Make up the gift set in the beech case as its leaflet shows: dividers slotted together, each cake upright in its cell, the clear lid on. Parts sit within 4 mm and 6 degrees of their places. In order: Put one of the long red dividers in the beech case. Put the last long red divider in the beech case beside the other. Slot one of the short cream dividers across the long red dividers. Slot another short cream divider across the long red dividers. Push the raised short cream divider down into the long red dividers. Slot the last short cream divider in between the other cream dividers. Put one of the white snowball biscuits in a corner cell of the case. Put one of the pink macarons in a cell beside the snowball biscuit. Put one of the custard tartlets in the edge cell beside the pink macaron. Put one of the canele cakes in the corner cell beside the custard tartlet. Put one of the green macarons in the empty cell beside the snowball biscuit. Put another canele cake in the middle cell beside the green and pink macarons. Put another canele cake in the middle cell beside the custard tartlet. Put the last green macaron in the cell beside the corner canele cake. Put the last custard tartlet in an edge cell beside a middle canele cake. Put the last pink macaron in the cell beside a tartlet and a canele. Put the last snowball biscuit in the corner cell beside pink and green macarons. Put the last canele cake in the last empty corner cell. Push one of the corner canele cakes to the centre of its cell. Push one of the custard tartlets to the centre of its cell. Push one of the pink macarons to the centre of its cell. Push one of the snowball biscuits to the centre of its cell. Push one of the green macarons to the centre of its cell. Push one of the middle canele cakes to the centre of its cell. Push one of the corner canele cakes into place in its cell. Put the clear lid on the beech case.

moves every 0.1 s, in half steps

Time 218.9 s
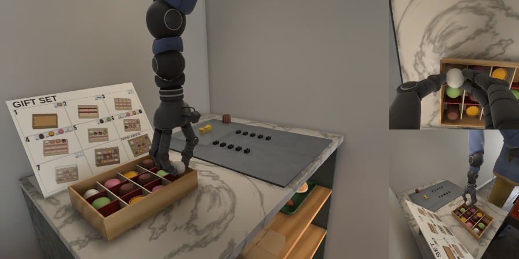C518 R484572399500600500430500428031t500473676i515526678m485527677e538389405

Rt500498500i500502500m500502500
R504494498t500497500i500503500m500503500
Rt500496500i500504500m500504500
R502492499t500488500i500513500m500512500
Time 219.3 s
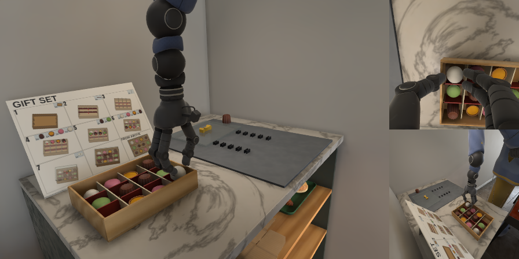C518 R484572399500600500430500428038t500469676i515529678m485530678e538389405

R501480497t500480500i500520500m500520500
R502468499t500482500i500518500
R507458510t500488500i500512500m500512500
R513456527500502500500
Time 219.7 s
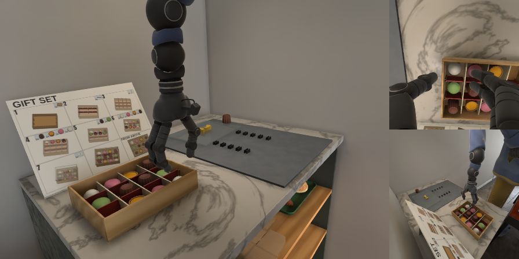C518 R485566400500600500431500428076t500450676i515548678m485548678e541384402

R524472562
R534492595
R540502616500502500500e513508509
R544504621e510512511
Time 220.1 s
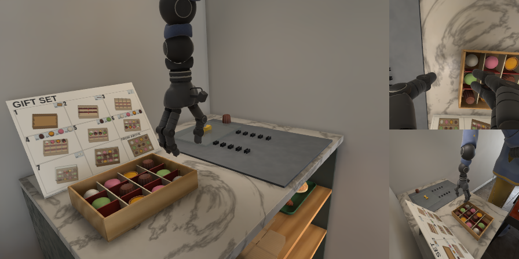C518 R491563418500600500429500429079t500448676i515550678m485550678e547382400

R545502623502502499500e507516514
R545500623502504499500e507524519
R545500623e503528523
R545500623503504501500e500532527
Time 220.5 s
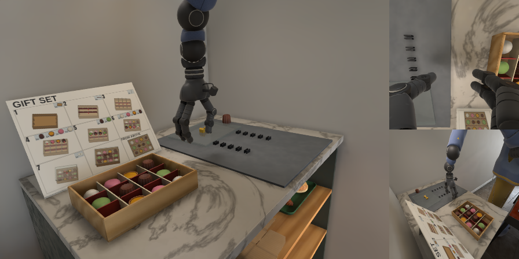C518 R500565445500600499428500431079t500448676i515550678m485550678e549385403

R543500624e496536529
R543502624502504499500e494542532
R544502621e492548533
R542500622503504501500e491552536
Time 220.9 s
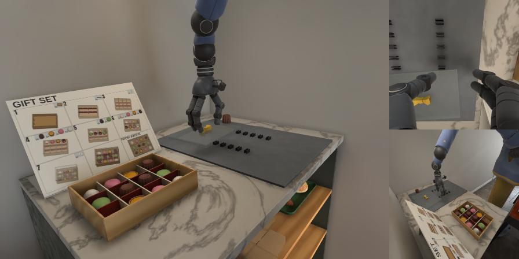C518 R509565472500600499426500432079t500448676i515550678m485550678e549392408

R542502622503504501500
R543500624
R544502621502502499500
R542502622502504499500
